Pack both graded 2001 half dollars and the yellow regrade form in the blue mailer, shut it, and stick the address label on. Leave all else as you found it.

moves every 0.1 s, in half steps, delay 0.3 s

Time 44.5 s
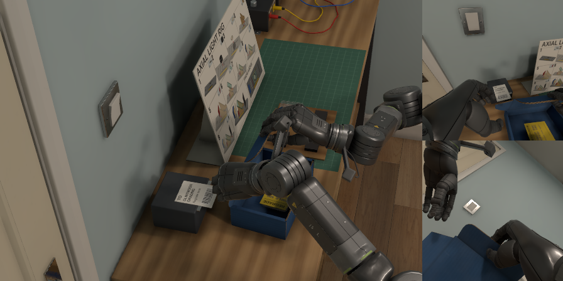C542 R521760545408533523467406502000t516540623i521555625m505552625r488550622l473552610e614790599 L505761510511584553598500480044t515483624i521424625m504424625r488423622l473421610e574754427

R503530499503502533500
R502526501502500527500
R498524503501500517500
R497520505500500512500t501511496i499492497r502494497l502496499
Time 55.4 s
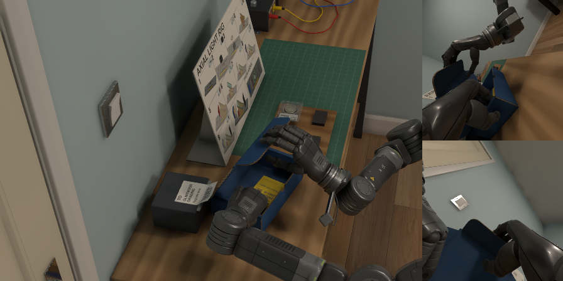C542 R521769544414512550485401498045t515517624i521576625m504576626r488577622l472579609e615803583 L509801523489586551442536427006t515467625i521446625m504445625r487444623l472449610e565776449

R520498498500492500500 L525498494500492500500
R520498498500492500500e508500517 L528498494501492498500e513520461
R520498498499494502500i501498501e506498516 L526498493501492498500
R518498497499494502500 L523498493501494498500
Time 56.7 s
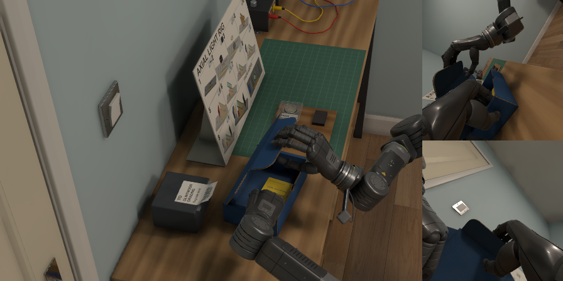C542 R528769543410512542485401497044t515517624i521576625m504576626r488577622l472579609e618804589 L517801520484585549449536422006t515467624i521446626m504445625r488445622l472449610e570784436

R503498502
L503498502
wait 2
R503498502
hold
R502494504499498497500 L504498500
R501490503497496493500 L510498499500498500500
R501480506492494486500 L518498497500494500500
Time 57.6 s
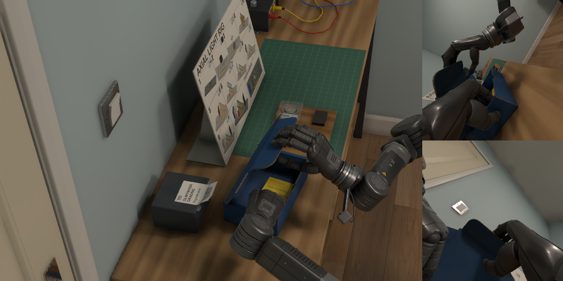C542 R528770543410512542485401497044t515517624i521576625m504576626r488577622l472579609e619804589 L517801521484585549448536422006t515467624i521446626m504445625r488445622l472449610e570784436

R498472506489492476500 L528498494501492498500
R497466508488488471500 L533498493501492498500
R497464508487486468500 L536498492500492500500t500485495
R494466510487486468500i501500500e478468512 L536498492500492500500
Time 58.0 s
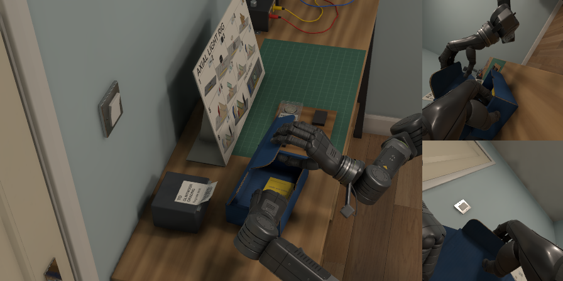C542 R527767544410523538475403501044t515517624i521576625m504576626r488577622l472579609e618803590 L520801520483586549451535420006t515467624i521446626m504445625r488445622l472449610e572786432

R486466510488488466500i500501500e472460511 L536498492502492501500
R479468510489488465500e469456508 L533498493503492499500
R477470509489488465500e467454503 L533498493501492498500
R477476509490490467500e473456502 L529498495500494500500
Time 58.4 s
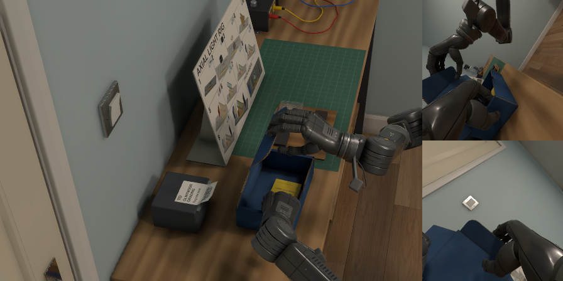C542 R525761545415546527454411506044t515517624i521575625m504576626r488577622l472579609e614797592 L527801518480586548456535418006t515467624i521446626m504445625r488445622l472449610e576789425

R484480506492492476500e478466500 L524498496500496500500
R493488503495494485500 L515498498
R498494503
hold
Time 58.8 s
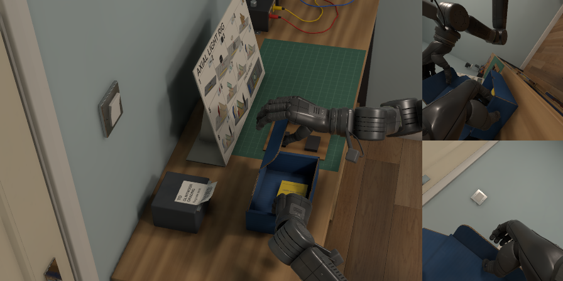C542 R521757546426565517435424507044t515517624i521576625m504576626r488577622l472579609e608788592 L532801517478586546459535416006t515467624i521446626m504445625r488445622l472449610e579790420

hold
Rt499500500
Ri500497500m500497500r500497500l500497500 Lt500484495i499509496r500506497
Ri500495500m500495500r500495500l500495500 Lt500483494i499510496
Rm500495500r500495500l500495500
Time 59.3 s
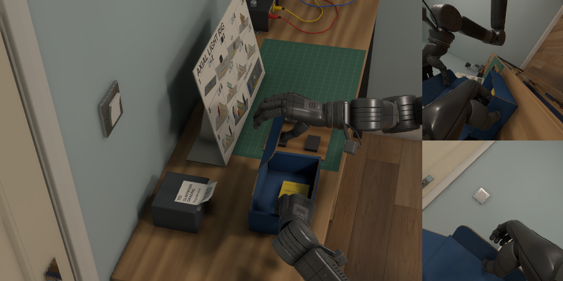C542 R521757546428567516433426507045t515517624i521576625m504576626r488577622l472579609e608787593 L533801516478586547460535416006t515467624i521446626m504445625r488445622l472449610e579790419

R502498501501500503500i500495500m500495500r500495500l500495500 Lr501506497
R502500501501498503500i500495500m500495500r500495500l500495500 L502498501
R503500499501498503500i500495500m500495500r500495500l500495500
R503498499501498503500i500495500m500495500r500495500l500495500 L502500501
R503498499500498504500i500495500m500495500r500495500l500495500
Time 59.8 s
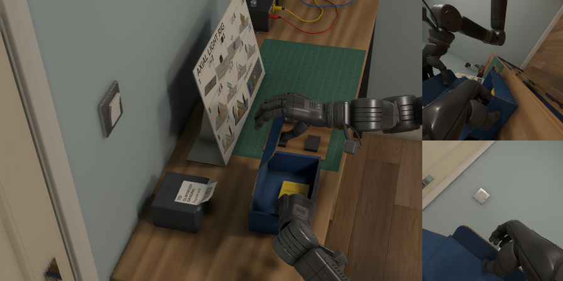C542 R520757546427566516434425507039t515517624i521570625m504570626r488570622l472572609e608788593 L533801516478586546460535416006t515466624i521446625m504445625r487445622l472449610e579790420

Ri500495500m500495500r500495500l500495500
R502500501501498503500i500495500m500494500r500495500l500495500
R502500501502498504500i500495500m500494500r500495500l500495500
R502500501i500495500m500494500r500495500l500495500
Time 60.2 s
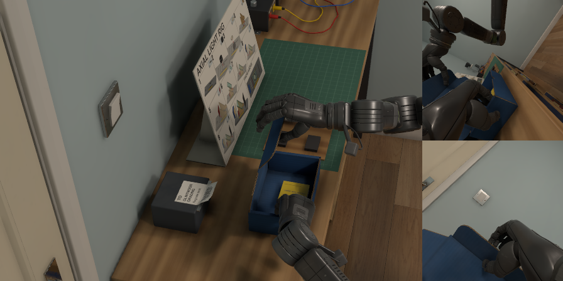C542 R521757546425565515435424506032t515517624i521563625m504564626r488564622l472566609e609788593 L533801516478586547460535416006t515466624i521446625m504445625r487445622l472449610e579790420

R502500501501500503500i500495500m500494500r500495500l500495500
R502498501500500504500i500495500m500494500r500495500l501495500
R502500501500498504500i500495500m500495500r500495500l501495500
R502500501501498506500t501507499i500499499m500499499r500495500l500496500
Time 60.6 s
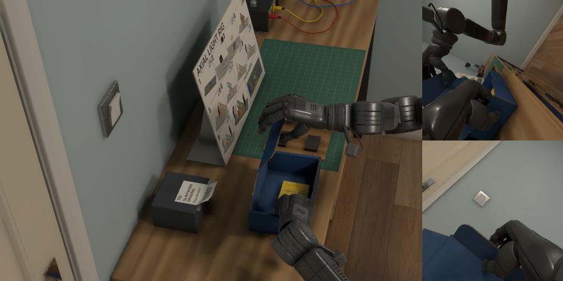C542 R520757546424563515437423504025t515517624i521557625m504556626r488558622l472560609e609789594 L533801516478586547460535416006t515466624i521446625m504445625r487445622l472449610e579790420

R499502502504500509500t501513499i500496499m500498499
R502504501504502517500t501519497i500494497m500497498r500495500l500495500
R504506500505504522500t501519496i500492497m500496498
R508510498505506529500 Lt499483495m501503499
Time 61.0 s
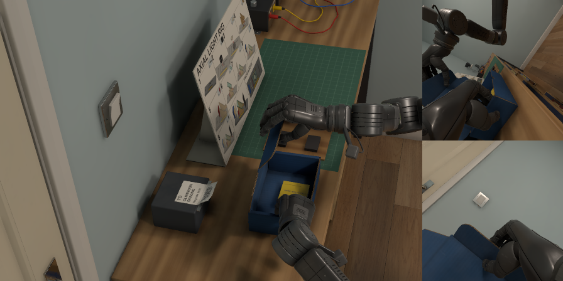C542 R520758546422561514439421503018t515520624i521553625m504551625r488552622l472554609e611791594 L533801516478586547460535416006t515466624i521446625m504445625r487445622l472449610e579790420

R511512498506508532500t501512497i499493498m500496499
R513516499504508535500i499492498m500496499l501498499e530540491
R511520498502506537500m500495499r500499500e530540491
R509524496500506538500t501512497i499490497m500494499e529540488
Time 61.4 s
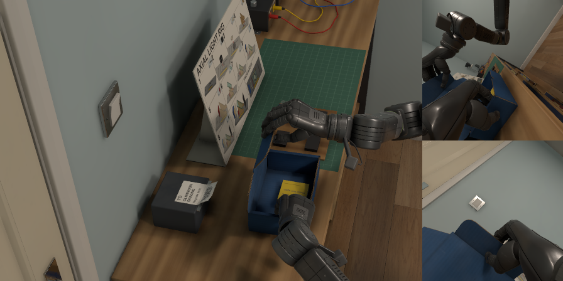C542 R520759546413546519453412502000t516533622i521548624m504548623r488548622l472550610e615797593 L533801516478586547460536416006t515466624i521446625m504445625r487446622l472449610e579790420

R509526496500504538500
R505528496501504536500i499490496m501494497r501497498l502498499
R501532498501502532500m501493496r501496498
R498534499501502524500
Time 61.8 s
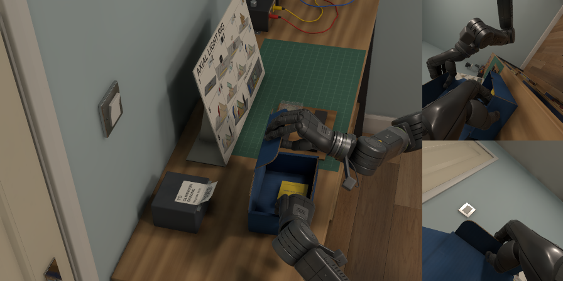C542 R523761546406522524477403502000t515534623i521548625m504547625r487548622l471550609e621805591 L533801516478586546460535416006t515466624i521445626m505445626r487446622l472449610e579790420

R496534500502500520500
R494530498501500513500i497489495m502491495l501500500
R494526498501500506500
R494520498500500500500
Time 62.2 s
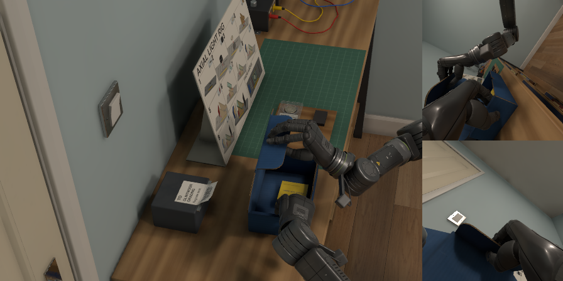C542 R524764545403501526499400500000t515535623i523548625m502548626r487548622l473549609e623808590 L533801516478586546460535415006t515466624i521445626m505445626r487445622l472449610e579790420

hold
Rm503489494r501497498l499500500
hold
hold
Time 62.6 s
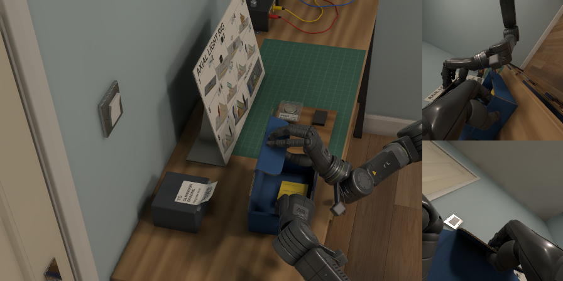C542 R524765545404494526506400499000t515534623i521548625m502549626r487548622l473549609e623808590 L533801516478586546460535415006t515466624i521445626m505445626r487446622l472449610e579790420

hold
R502512497499498494500t502509498i498490496m497491495r500498499 Lt500485495i499509496m500502499
R508506495500496493500t501504499i499496498m498496498r500499500 Lt500494499i499504499m500501500r501502499
R516498494500496488500t501500500i501500500m501500500r500501500 Lt500501500i500499500m500499500r500499500
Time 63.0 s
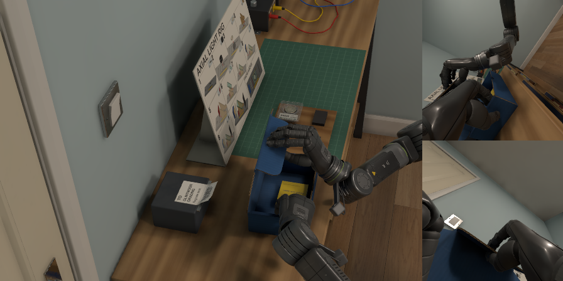C542 R524765545404494526506400499000t515534623i521548625m508549626r488548622l472549609e623808590 L533801516478586546460535415006t515466624i521445626m505445626r487446622l472449610e579790420

R521490492501496487500t500499499i501501500m502501500l500501500 Lt500501500m500499500r500499500l500499500
R523484493502496482500t500498500i501505502m502502500r500502500l500503500 L504494498t500502500i501498500m500498500r500498500l500497500
R521478497501498479500t500498500i500504501m501503500r500503500l500504500 L507484493t500502500i500499500m500497500r500497500l500496500
R523474498502498475500t500496500i500508501m501507500r500507500l499506500 L510470485t500504500i500496500m500495500r500495500l500495500
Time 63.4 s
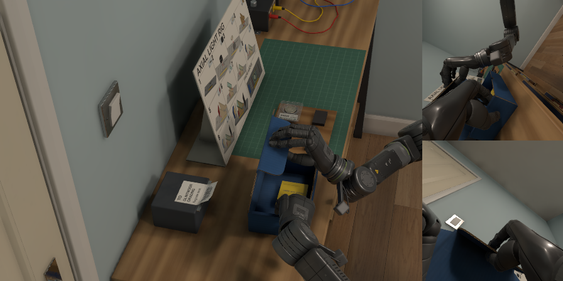C542 R526765544403499524501400498001t515533624i521548625m507549626r487549622l472549609e625809591 L533801516478586546460535416009t515468625i521444626m504445626r487445622l472449610e579790420

R528470497502496471500t500490501i500514500m500511499r500520501l500515500e494484513 L513460480500498500500t500508499i500488499m500489499r500491500l500489500
R536466499499496468500t500485501i501522500m498518500r500521500l500520501e489480514 L510456478502494497500t500512500i500480499m500487500r500487500l500484500
R540466500494496468500t500484501i501520500m497520501r501514499l500518501e485480509 L506454480503488492500t500512500i499480498m500486500l500483500
R536476511489496469500t500490500i500513499m498512500r500509499l500512500 L501462484501482487500t500507500i499491499m500490500r500489500
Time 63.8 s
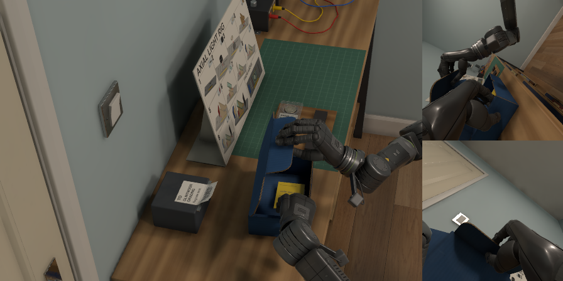C542 R530762543403513522486401497009t515530623i521552626m508554626r487554622l472555609e625808593 L534798514478586547460536416016t515471625i521439626m504440626r487441622l472444610e579788417

R525482523486496470500t500497500i499507499m498507499r500506500l501507499 L496464488502476482500t500502500i499500500l500491499
R514492537482494469500t500502500m498503499 L492470490504472479500i500504501
R507496545479494470500t500504500r500502500 L490468489505470477500
R502498549476494471500t500503500l500501500 L490470489503468476500e503480481
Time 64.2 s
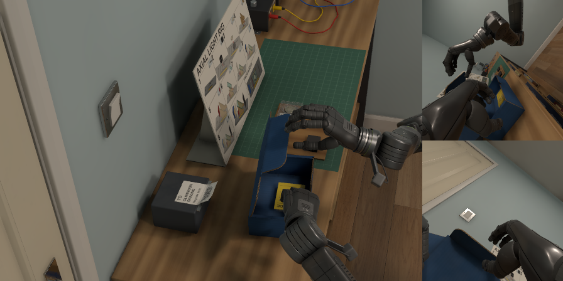C542 R537757544408535517464407501045t515514624i522574626m506574626r488574622l472576610e623804595 L535790510479587546471539413045t515483624i521420624m504425625r487426622l472425610e580785413

R499498549474496469500 L490468489503468476500e501476479
R499500549474496469500 L490470489503468476500
R498500548476494471500e498474529 L490470489503470476500
R498500548476494471500e501472532 L490468489505470477500
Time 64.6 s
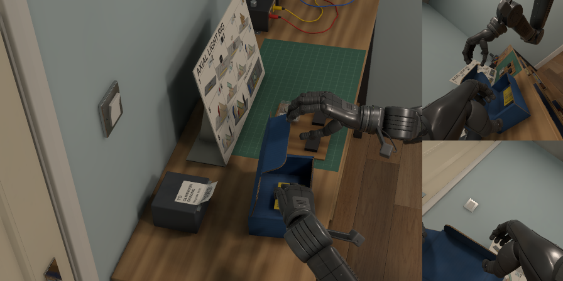C542 R538757552417556507445417512045t515517624i521576625m504577625r488577622l473579609e622800600 L532784508484588544497544410044t515483625i521424625m504423625r487424622l472421609e580781409

R495502549476494471500 L490470489505468477500
R495502549476494471500 L490470489503468476500
R493504548476494471500 L492470490503470476500
R492502547476494471500 L488472492503470476500
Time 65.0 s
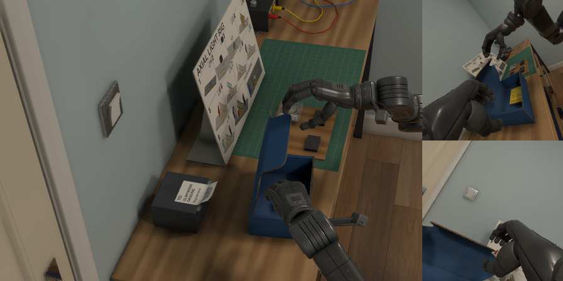C542 R538758561431572493429433523045t515517624i521576625m504577625r488577622l472579609e622795606 L530778505490589544524545414044t515483625i521424625m504423625r487424622l472421609e581777406

R487502546476496471500 L485472493503468476500
R483500546476494471500 L482472495503468476500
R479502544476494471500 L482472498504470479500
R479502544476494471500 L481474500504470479500
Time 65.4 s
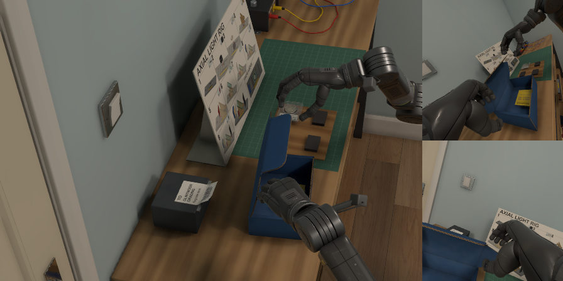C542 R537760570448582477416454529045t515517624i521576625m504577625r488577622l472579609e622790609 L528773503495590544549541423044t515483625i521424625m504423625r487424622l472421609e580774406

R479504544476496471500 L481474500503468476500
R479502541479496473500 L480476502503468476500
R481502538480496475500 L480480506503470476500
R487500527484496480500 L476486511503470476500
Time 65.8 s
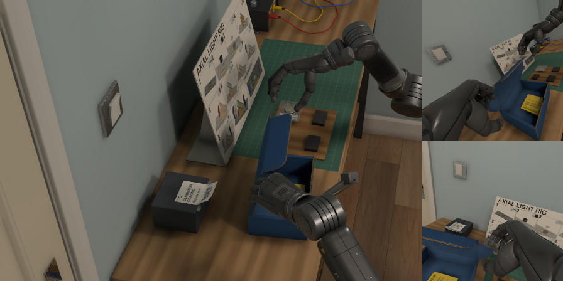C542 R533761579467586461408479531045t515517624i521576625m504577625r488577622l472579609e618784610 L523768503500589546570533437044t515483625i521424625m504423625r487424622l472421609e577770408

R493500519490498486500 L475486513505468477500
L474488514504468479500
R501498503498500499500 L474488514502470478500
L475490513502470478500
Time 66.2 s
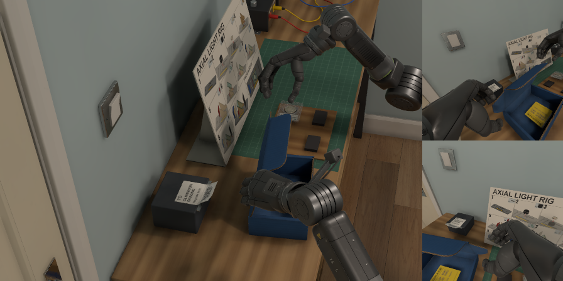C542 R530761585482584449405498530045t515517624i521576625m504577625r488577622l472579609e615779610 L519764504505587549587520455044t515483625i521424625m504423625r487424622l472421609e573768413

L478490512503472481500
L484492511502478485500
L490494508502486489500
L498496503
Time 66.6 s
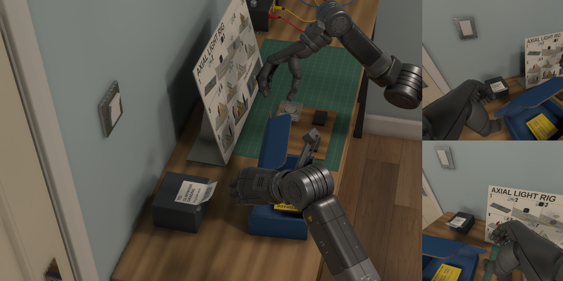C542 R529762586484583447405500530045t515517624i521576625m504577625r488577622l472579609e615779610 L513762507508585552597506475044t515483625i521424625m504423625r487423622l472421609e569765420

hold
hold
hold
hold
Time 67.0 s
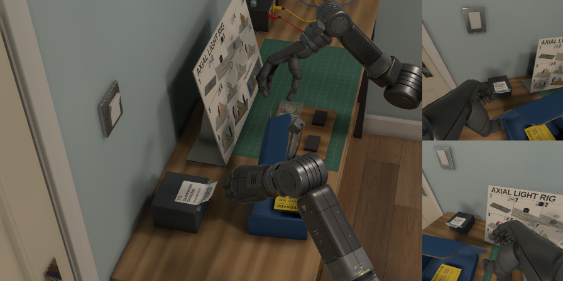C542 R529762586483583447405500530045t515517624i521576625m504577625r488577622l472579609e615779610 L511762509509584554599500484044t515483625i521424625m504423625r487424622l472421609e568764422

hold
L501498498
R500498500
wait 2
R503498499
hold
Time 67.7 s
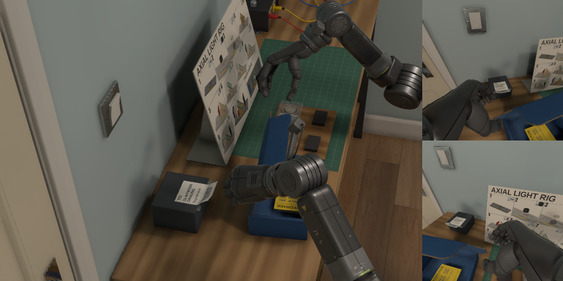C542 R529762586483583447405500530045t515517624i521576625m504577625r488577622l472579609e615779610 L511762509509584554599500484044t515483625i521424625m504423625r487423622l472421609e568764422

R503500499t500503500i500498500m500497500r500497500l500496500 L503500499t500496500i500503500m500503500r500503500l500505500
R497504493500498500500t500505500i500496500m500495500r500495500l500494500 L506512502500496500500t500494500i500505500m500505500r500505500l500507500
R490512486500496500500t500505500i500496500m500495500r500495500l500494500 L510526506500492500500t500494500i500505500r500505500
R482524477500492500500t500504500i500496500m500495500r500495500l500494500 L512540515500490500500t500495500i500505500m500505500r500505500l501506500
R479532470500492500500t500504500i500496500m500495500r500495500l500495500 L511546519500492500500t500495500i500505500m500505500r500505500l501506500
R483536468500494500500t500504500i500496500m500495500r500495500l500495500 L508540521t500495500i500505500m500505500r500505500l500505500e502516504
R489536472502496501500t500504500i500496500m500495500r500495500l500495500 L505528518t500495500i500505500m500505500r500505500l500505500
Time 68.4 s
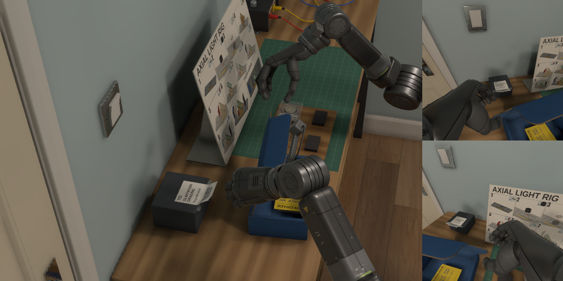C542 R528764584484583447404500528036t515522624i521573625m504572625r488572622l472573609e614779608 L512765509507584554599500487033t515477625i521429625m504428625r487428622l472428609e568766421

R497530479t500504500i500496500m500495500r500495500l500495500 L504512509t500495500i500505500m500505500r500505500l500504500
R499518487t500504500i500496500m500495500r500494500l500495500 Lt500495500i500505500m500505500r500505500l500504500
R502508494t500505500i500496500m500495500r500494500l500495500 Lt500495500i500505500m500505500r500505500l500504500
R501502498t500505500i500496500m500495500r500494500l500495500 Lt500495500i500505500m500505500r500506500l500504500
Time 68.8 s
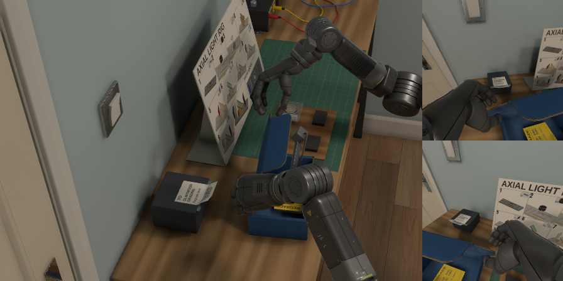C542 R524771578487584447403500524026t515526624i521568625m504566625r488566622l472566609e614783605 L513773513506584554599500490021t515471625i521435625m504434625r487435622l472435609e569769422

Rt500505500i500496500m500495500r500494500l500495500 Lt500495500i500505500m500505500r500506500l500504500
Rt500505500i500496500m500494500r500494500l500495500 Lt500495500i500506500m500505500r500506500l500504500
R503496499t499505500i500496500m500494500r500494500l501495500 Lt500495500i500506500m500505500r500506500l500504500
Rt499505500i500496500m500494500r500499499l501495500 Lt500499500i500506500m500505500r500501499l500504500
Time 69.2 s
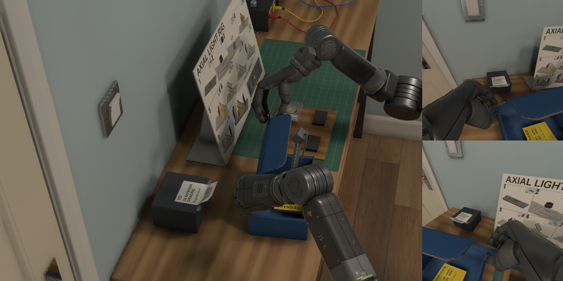C542 R524773577487584447403500524014t515532624i521563625m504559626r488559622l472560609e614784605 L513773513506584554599500489009t515465625i521441626m504441625r487441622l472440609e569769422

Rt500501500i500495500 Lm500505500l500504500
Ri500495500m500499499 Lt500492497i500503498m500500499r501503499l500505500
Rt500500499i500495500 Lt501486495i500504497m500501498r501501500
Ri500495500 Lt502483494i500505497r501501500
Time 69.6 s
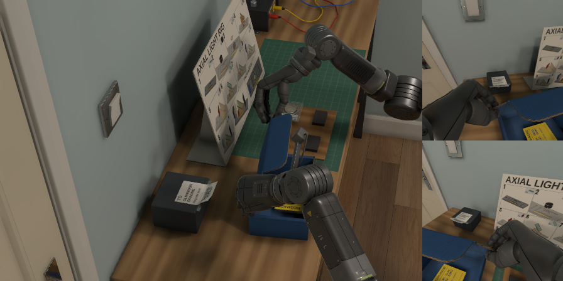C542 R524773577487584447403500524005t515536625i521558625m504553626r487555622l473554609e614784605 L513773513506584554599500489002t515463625i521447626m504446626r487445622l472445609e569769422

Rt500507498i500499499m500496499l500497500 Lm500503498r500503499
Rt501512497i500498498m500495499 Lt501486496
Rt501515496i499496498m500494498r500499500 Lt501487496
Ri499496498
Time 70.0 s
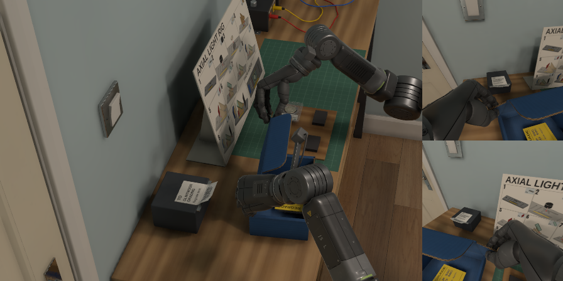C542 R524773577487584447403500524003t515535624i521552626m504553626r488555621l473552609e614784605 L513773513506584554599500489000t515461624i521447625m504445625r488445622l472449609e569769422

Rm501493497 Li499508497
Rm501493496
hold
hold
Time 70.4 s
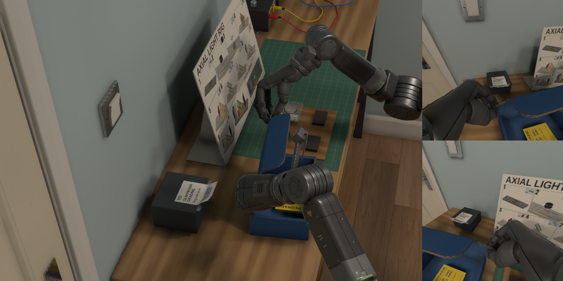C542 R524773577487584447403499524000t515538624i520552624m504553626r487555621l473550609e614784605 L513773513505584554599500489000t515460625i521447625m504446625r487446622l472449609e569769422

R504498500498506499500 L504498500500494500500
R506498499497514501500 L507498500500486500500
R511500498499524502500 L512500500500476500500
R514500497499532502500 L514502500503468499500r501504498
R515500495497536501500 L516502501503464499500
R516500494497538501500 L516502501503462499500
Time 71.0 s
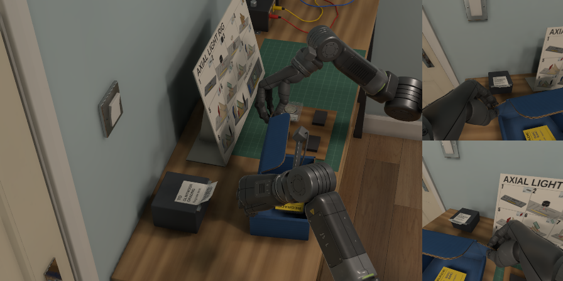C542 R524773576481583448405499532000t515538624i520552624m504553626r487555622l473550609e615786605 L514773513501584554600500498000t515460625i521447625m504445625r487445622l472449609e569769422

R514502492497538501500i500497499m501492496r500497499 L515502502502462501500
R513502491497538501500 L516502505502462501500
R511502490497538501500 L516500505503462499500i499506498m500503499
R512502489497538501500 L516500505504460500500e486498536
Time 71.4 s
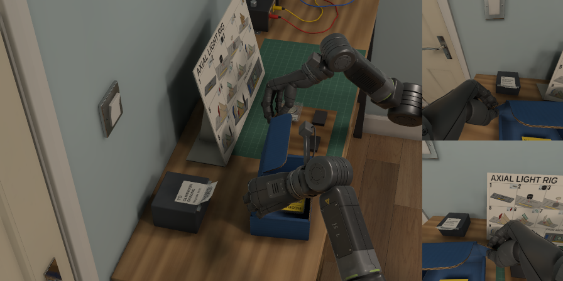C542 R527774576468582453417499556000t514538624i520551624m504554626r487556622l473550609e616790603 L516774513486583555597501524000t515461625i521448625m504445625r487445622l472449609e568771426

R512500489496538502500 L515500507505462503500
R510502488495538504500i500498500r501496498 L515502507505462503500
R509502487495538504500e491504477 L515502510505462503500
R510502485495536504500 L515502510505464503500
